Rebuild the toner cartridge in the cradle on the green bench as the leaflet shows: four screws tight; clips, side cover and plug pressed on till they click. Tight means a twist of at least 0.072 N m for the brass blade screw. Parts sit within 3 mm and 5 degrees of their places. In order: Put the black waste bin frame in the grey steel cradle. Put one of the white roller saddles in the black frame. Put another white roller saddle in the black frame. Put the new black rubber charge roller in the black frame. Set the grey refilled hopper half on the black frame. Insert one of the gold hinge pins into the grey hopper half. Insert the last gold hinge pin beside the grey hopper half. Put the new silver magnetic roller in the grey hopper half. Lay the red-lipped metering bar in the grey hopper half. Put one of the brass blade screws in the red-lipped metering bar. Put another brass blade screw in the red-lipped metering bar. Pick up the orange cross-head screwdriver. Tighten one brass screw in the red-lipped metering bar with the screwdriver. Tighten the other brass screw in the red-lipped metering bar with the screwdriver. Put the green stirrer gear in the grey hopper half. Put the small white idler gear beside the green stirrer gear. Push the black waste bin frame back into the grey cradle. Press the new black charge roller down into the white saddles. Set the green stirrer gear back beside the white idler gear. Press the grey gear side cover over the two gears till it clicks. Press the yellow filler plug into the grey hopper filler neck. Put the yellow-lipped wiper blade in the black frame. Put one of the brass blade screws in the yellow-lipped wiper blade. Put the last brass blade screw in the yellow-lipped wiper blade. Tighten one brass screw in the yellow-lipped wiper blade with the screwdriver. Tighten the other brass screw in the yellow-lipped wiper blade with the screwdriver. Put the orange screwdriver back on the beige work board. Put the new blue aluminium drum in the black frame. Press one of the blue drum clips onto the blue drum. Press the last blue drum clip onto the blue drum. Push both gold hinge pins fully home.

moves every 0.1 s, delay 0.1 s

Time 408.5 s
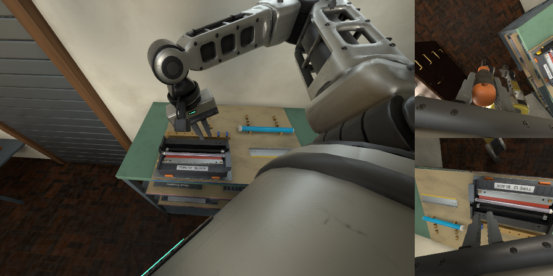C552 R506580314527596501405527486012e558517337 L406537250500600500579500561033e384508186 E462551

R562501507505530504500
R562500507504531503500
R561501507502531503500
R561501507502530502500
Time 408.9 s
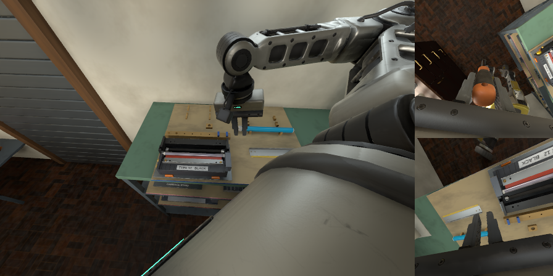C552 R532580317520598495407520531012e593526320 L406537250500600500579500561033e384508186 E462551

R562501507502530502500
R561503508502531502500
R560507509501533502500e532512431
R557517511501534501500e523493439
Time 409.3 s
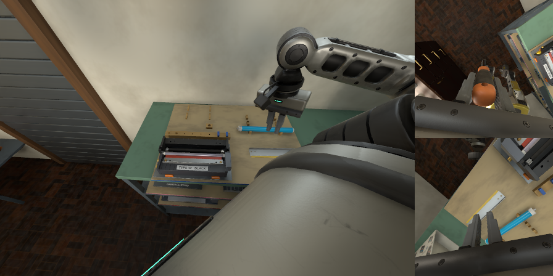C552 R557581321512599490430516569012e612536291 L406537250500600500579500561033e384508186 E462551

R552528515501535500500e514487455
R543540518500534500500
R534547518499532500500
R527548518499529500500
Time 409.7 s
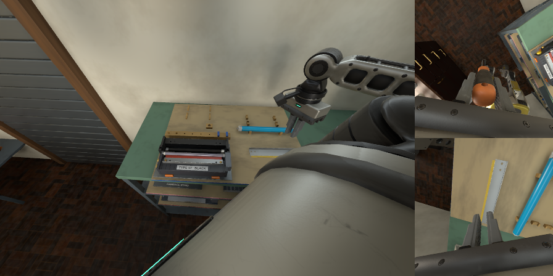C552 R575597327505599485471516594012e616533279 L406537250500600500579500561033e384508186 E462551

R522545516499526500500e498505508
R516535512499520499500
R510523508500513499500
R505511504501506500500
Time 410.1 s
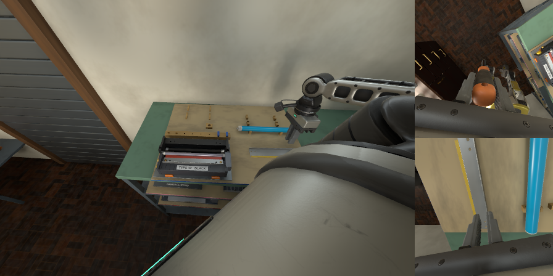C552 R582612333500598482500518598012e615534283 L406537250500600500579500561033e384508186 E462551

hold
hold
hold
R499506499504500500500
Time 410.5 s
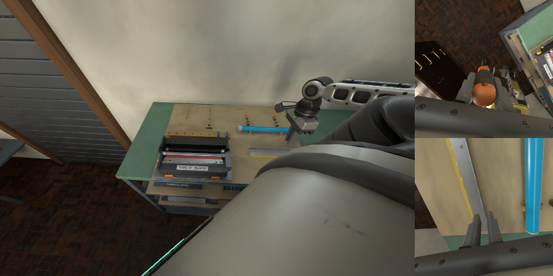C552 R583612333500599483502517599012e615534282 L406537250500600500579500561033e384508186 E462551

R498513497508500499500
R496519495511500499500
R496521496512500500500
R497518497508500501500e501503492
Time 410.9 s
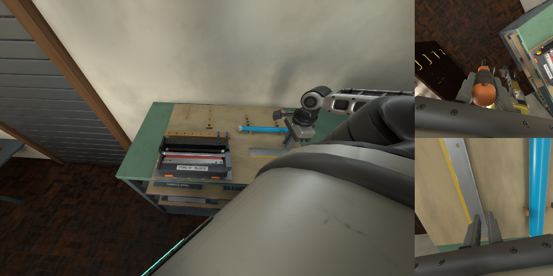C552 R581620332500600497502503600012e616534278 L406537250500600500579500561033e384508186 E462551

R498513499e500505498
R499507500
hold
hold
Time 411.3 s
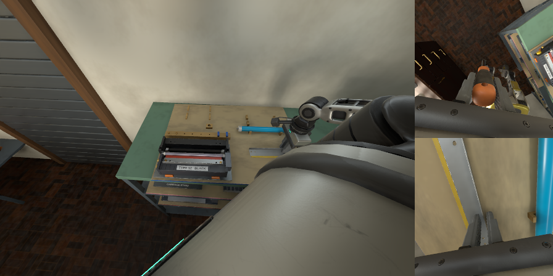C552 R581623331500600500502500600012e616535278 L406537250500600500579500561033e384508186 E462551

R500499500500500500487
hold
R500500500
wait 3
R499491500
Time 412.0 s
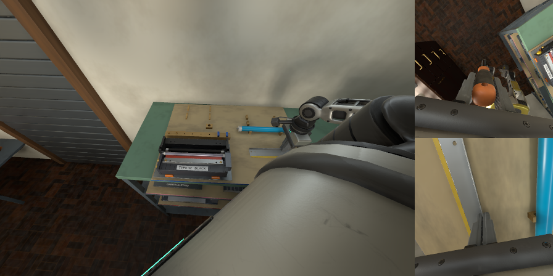C552 R581623331500600500502500600001e616535277 L406537250500600500579500561033e384508186 E462551

R495480500
R483471501
R469466502e499499508
R457466502e496501520
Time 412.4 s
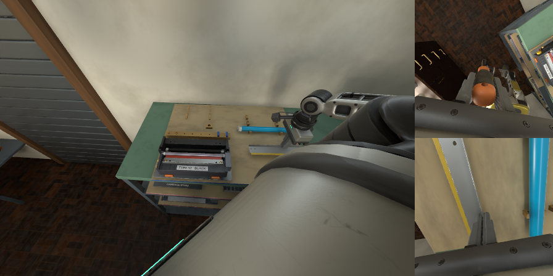C552 R576614332500600500502500600001e616534278 L406537250500600500579500561033e384508186 E462551

R449472502e491502534
R443483503500501500500e486499547
R441493503e479497555
R440498503
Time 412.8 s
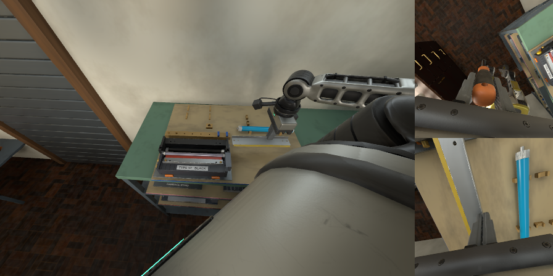C552 R554604333500600501503499600001e611533296 L406537250500600500579500561033e384508186 E462551

R439499503
R439500503499501500500
R439500502
R439500503
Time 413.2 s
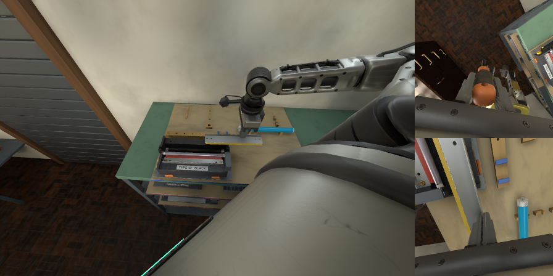C552 R528604334501600500503500600001e592530321 L406536250500600500579500561033e384508186 E462551

R439500503e444491539
R444502502e446491531
R452504502501501501500
R470511501
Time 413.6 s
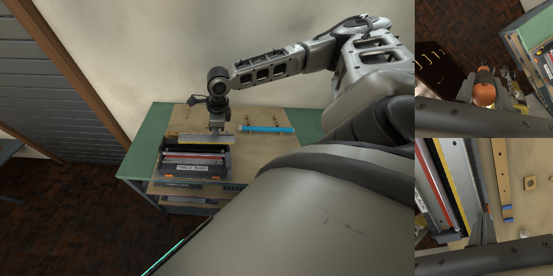C552 R503604335501600500504500600001e569527335 L406536250500600500579500561033e384508186 E462551

R488515501
R498511501
hold
hold
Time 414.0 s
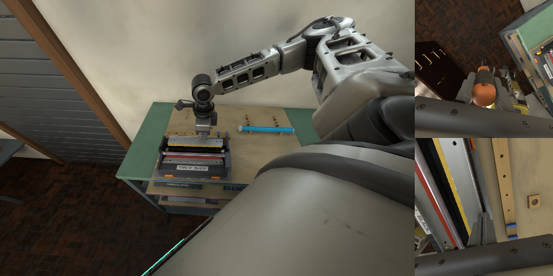C552 R497609335500600500505500600001e565529336 L406537250500600500579500561033e384508186 E462551

hold
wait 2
R501499500
hold
hold
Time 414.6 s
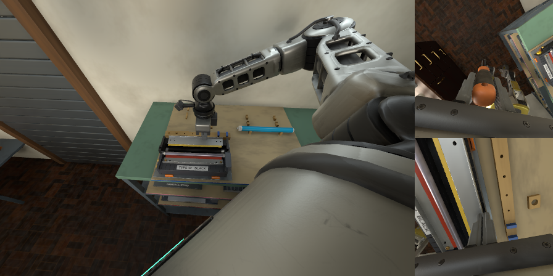C552 R498609335500600500504500600001e565528336 L406537250500600500579500561033e384508186 E462551

hold
R500501500
R500502500
R500504500
R500505501
R500505501
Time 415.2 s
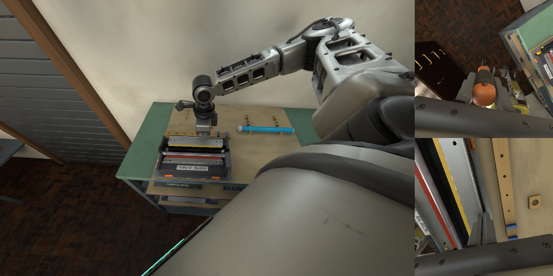C552 R498610335500600500504500600001e565529336 L406537250500600500579500561033e384508186 E462551

R500504500
R501504500500500500500
hold
hold
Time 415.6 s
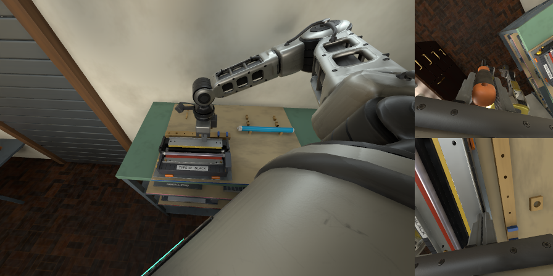C552 R497612335500600500504500600001e565530337 L406537250500600500579500561033e384508186 E462551

R501501500500500500511
hold
hold
hold
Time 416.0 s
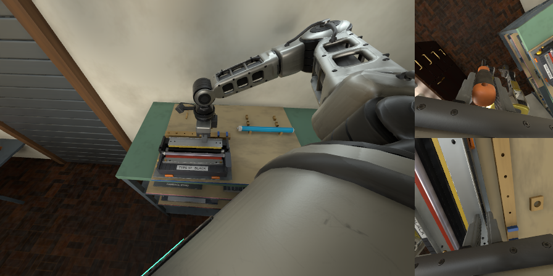C552 R498612335500600500504500600012e565530336 L406537250500600500579500561033e384508186 E462551

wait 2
R500491500
R498483501500503500500
R490484504500512500500
R483491508500523500500
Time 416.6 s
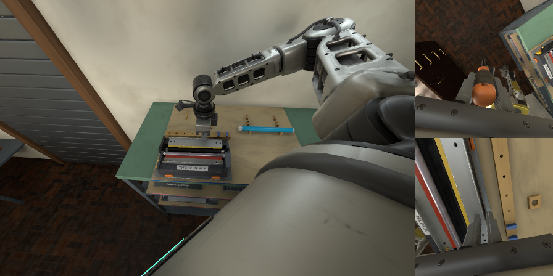C552 R497607336500600500508500600012e564528337 L406537250500600500579500561033e384508186 E462551

R477496511500531500500e476498506
R474499512500534500514e473499506
R473500512500536500500e472501505
R474501512500536500500e474503504
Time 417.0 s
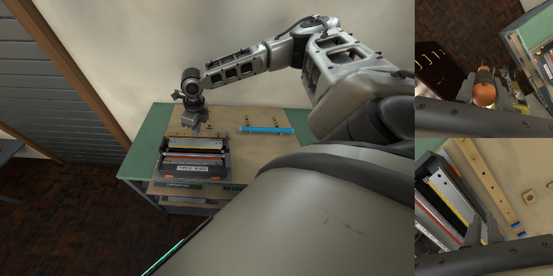C552 R487607340500600500551500586025e554529339 L406537250500600500579500561033e384508186 E462551

R474500512500536500500e474502503
R474502512500536500500e474503501
R474504511500536500500e473503501
R475506511500536501500
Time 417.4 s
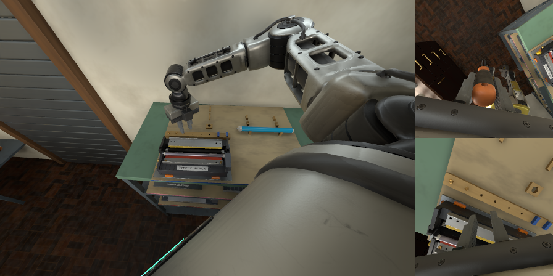C552 R476607345501600500588500547026e542529340 L406537250500600500579500561033e384508186 E462551

R478508510501532501500
R482509508501527500500
R487507506500520500500
R492504504500513500500
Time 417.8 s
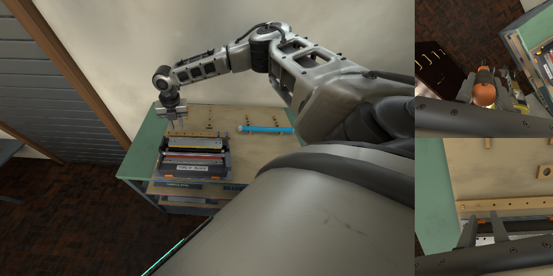C552 R467610349500600500600500505026e534532339 L406537250500600500579500561033e384508186 E462551

R496502502500507500500
hold
hold
hold
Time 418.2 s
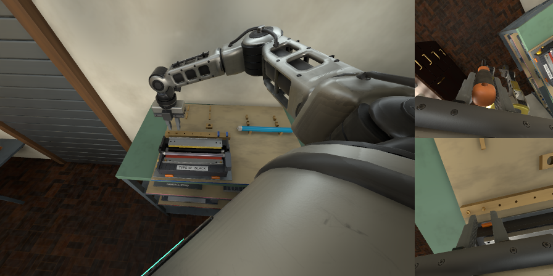C552 R465611350501600500600499495026e533533339 L406537250500600500579500561033e384508186 E462551

R501510500500500501492
R501519500
R501521501
R499516500501499500500e493505499
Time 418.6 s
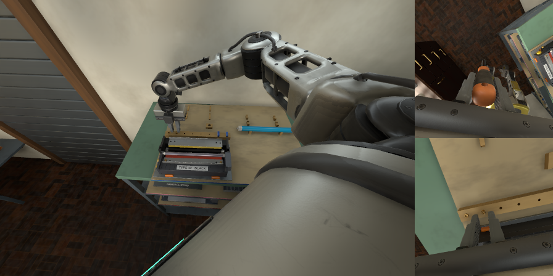C552 R465617350500600499600500495018e532536339 L406537250500600500579500561033e384508186 E462551

R499509500
R500503500500500500500
hold
hold
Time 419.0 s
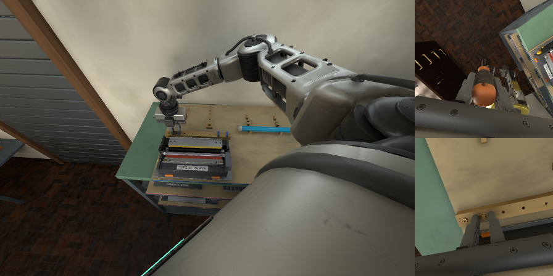C552 R465619350500600500600500496018e531536338 L406536250500600500579500561033e384508186 E462551

R500500500500500500482
hold
hold
hold
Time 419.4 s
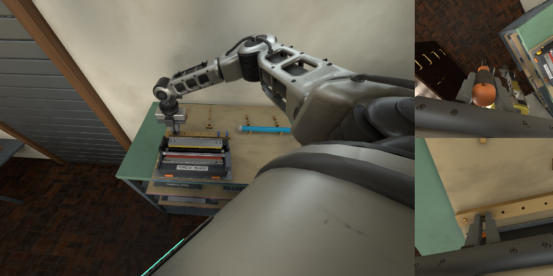C552 R465619350500600500600500496008e531536338 L406536250500600500579500561033e384508186 E462551

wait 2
R503490498
R508479496
R521469492
R535466486
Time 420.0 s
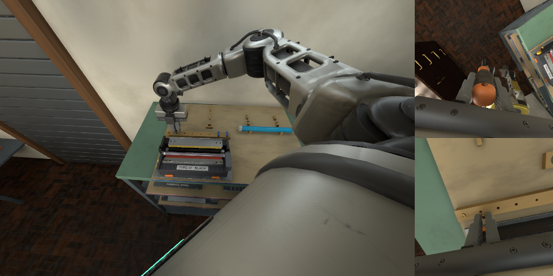C552 R470611348500600500600500496008e537532339 L406536250500600500579500561033e384508186 E462551

R548472481
R556482477e557487495 Le500500501
R560492476e560492489
R561498475e558497484
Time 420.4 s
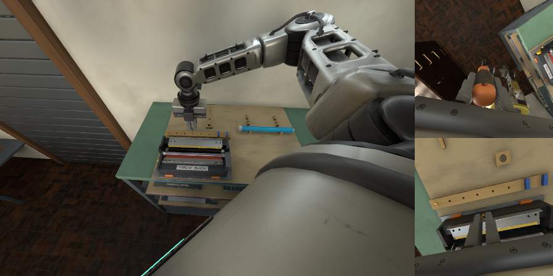C552 R492602339499600501600501496008e561526337 L406536250500600500579500561033e384508187 E462551

R558503476e555503480
R551505479
R533513487
R514517494
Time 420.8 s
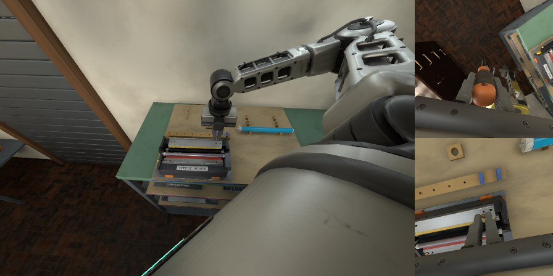C552 R512606331499600500600501496008e581529329 L406537250500600500579500561033e384508187 E462551

R503513498
hold
hold
hold
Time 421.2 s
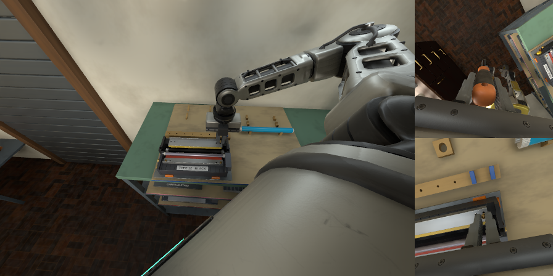C552 R513609331500600500600500496008e581530329 L406537250500600500579500561033e384508186 E462551

R500500501
R500501501
R501503501
R501505500
R500506500
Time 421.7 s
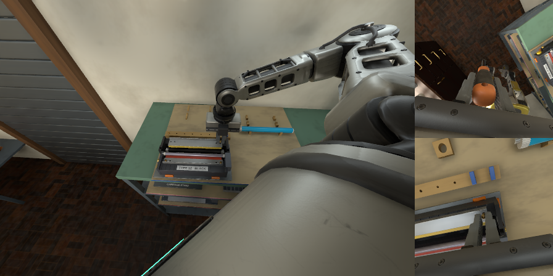C552 R513610331500600500600500496008e581530329 L406537250500600500579500561033e384508186 E462551

R499505500
hold
hold
R501500501500499500510
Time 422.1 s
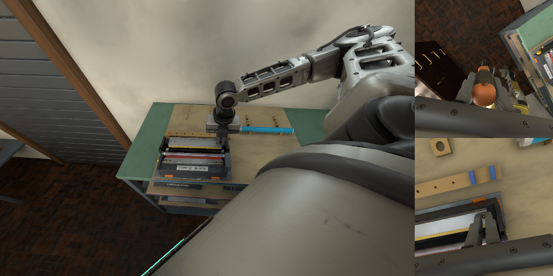C552 R513611331500600500600500496008e581530330 L406537250500600500579500561033e384508186 E462551

R501500501500499500505
hold
hold
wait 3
R499491500
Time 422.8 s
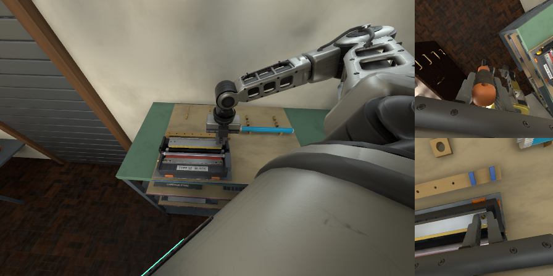C552 R513611331500600500600500497013e581530329 L406537250500600500579500561033e384508186 E462551

R495484501
R480485506
R465490512500501500513
R453495516e453494520
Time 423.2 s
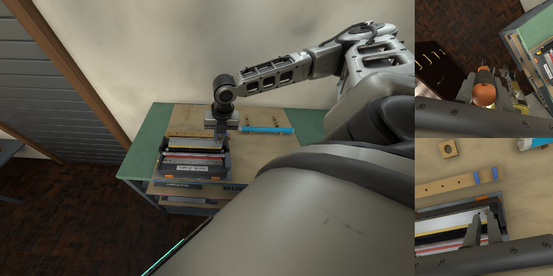C552 R508606333500600500600500497013e574529333 L406537250500600500579500561033e384508187 E462551

R447499518500500500500
R445500519
R445501518
R446503519
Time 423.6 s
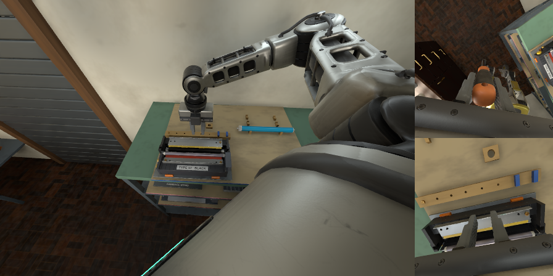C552 R485605340500600500600500496026e551528339 L406536250500600500579500561033e384508187 E462551

R447506518e446506501
R451510517e450506497
R458512515e457509494
R470510511e468511495
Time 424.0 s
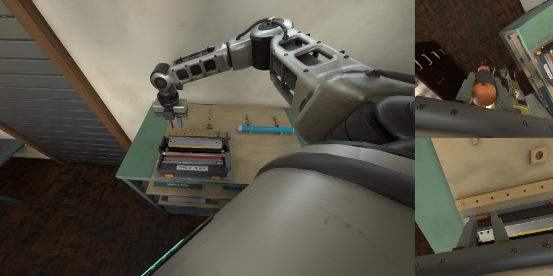C552 R464608348500600499600500496026e529531338 L406537250500600500579500561033e384508186 E462551

R481508507
R491505504501500500500
hold
hold
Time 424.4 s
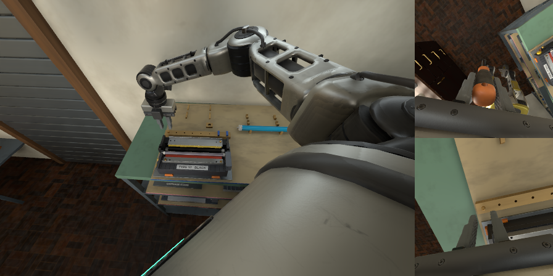C552 R456610350500600500600500496026e524533337 L406536250500600500579500561033e384508187 E462551

R501500501
R500502501500500500492
R500510501
R501518500
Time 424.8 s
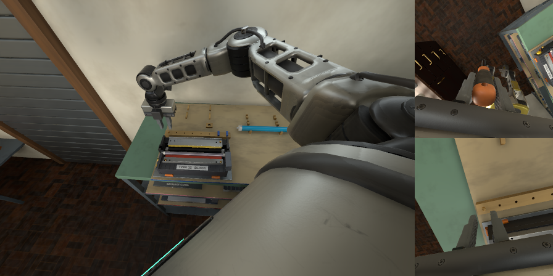C552 R456611350500600500600500496018e523534337 L406536250500600500579500561033e384508187 E462551

R501520500
R500517500
R500509500
R500503500
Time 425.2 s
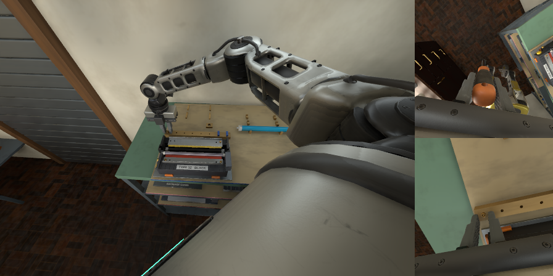C552 R456618350500600500600500496018e522537336 L406536250500600500579500561033e384508187 E462551

hold
R500500500500500500482
hold
hold
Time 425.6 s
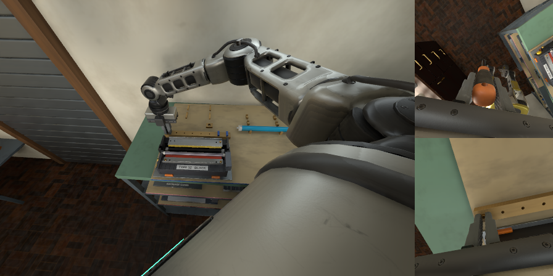C552 R456618350500600500600500496007e522538336 L406536250500600500579500561033e384508187 E462551

hold
hold
hold
R501489499
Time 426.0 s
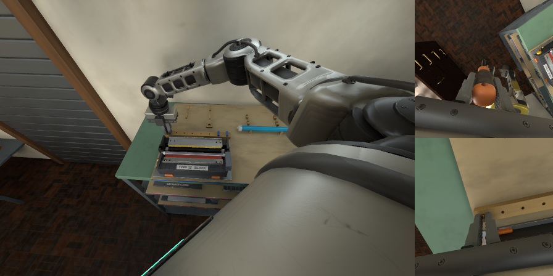C552 R456618350500600500600500496008e522537336 L406536250500600500579500561033e384508187 E462551

R502477496
R505464487e513477504
R509460476e518473506
R514473464e518479504
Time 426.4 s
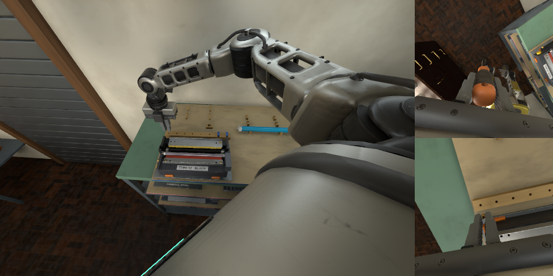C552 R458607345499600501600501496008e528531338 L406538250500600500579500561033e384508186 E462551

R518495457
R512509471
R505517488
R500514497
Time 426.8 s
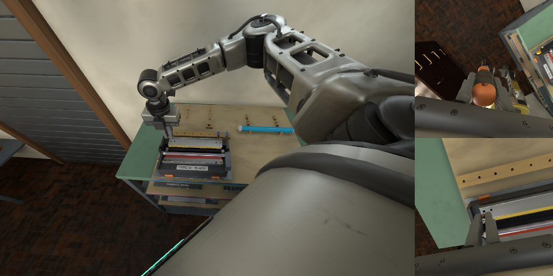C552 R463607333500600500600500496008e532529339 L406536250500600500579500561033e384508187 E462551

hold
hold
hold
R500501501
R500502501
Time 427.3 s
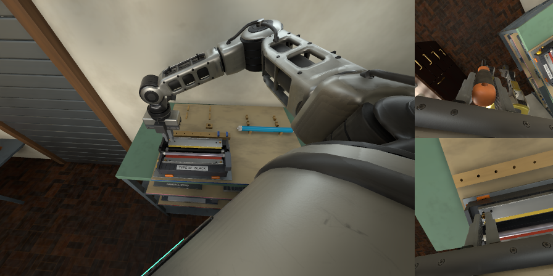C552 R463609333500600500600500496008e531530339 L406536250500600500579500561033e384508187 E462551

R500504500
R500505500
R500506500
hold
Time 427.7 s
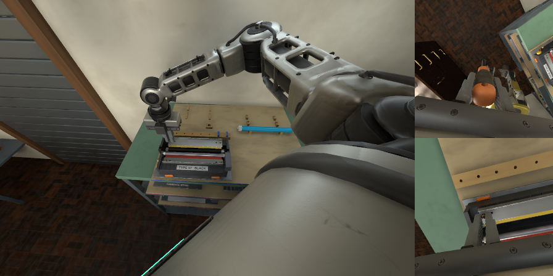C552 R463611333500600500600500496008e531531339 L406536250500600500579500561033e384508187 E462551

hold
R500500500
hold
R500500500500500500510
R500500500500500500505
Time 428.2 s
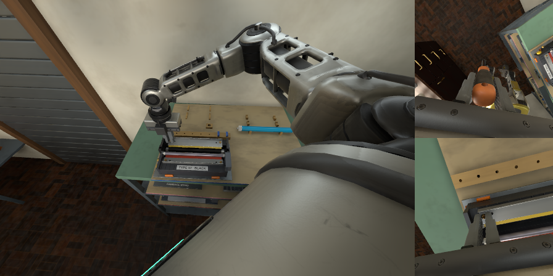C552 R463611333500600500600500496008e531531339 L406536250500600500579500561033e384508187 E462551

hold
hold
hold
hold
R500492500
